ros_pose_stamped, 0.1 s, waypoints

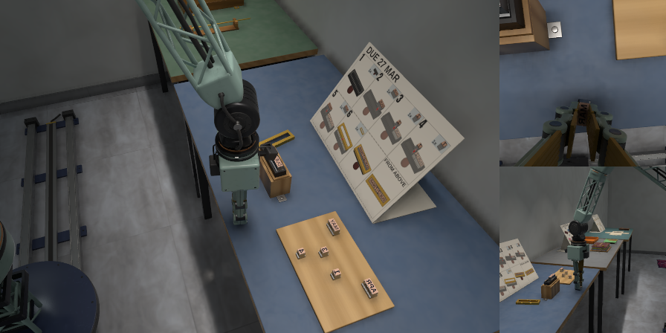R 749 -195 33, 0 0 -100, -23 -97 0, 14. Camera 586 -728 818, 23 64 -74, 94 -33 0
pose: {position: {x: 0.7486, y: -0.1950, z: 0.0335}, orientation: {x: -0.993, y: 0.115, z: 0.001, w: 0.000}}
gripper: {position: 0.0135}

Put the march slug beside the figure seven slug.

pose: {position: {x: 0.7681, y: -0.1700, z: 0.0935}, orientation: {x: -0.966, y: 0.257, z: 0.002, w: 0.001}}
gripper: {position: 0.0000}
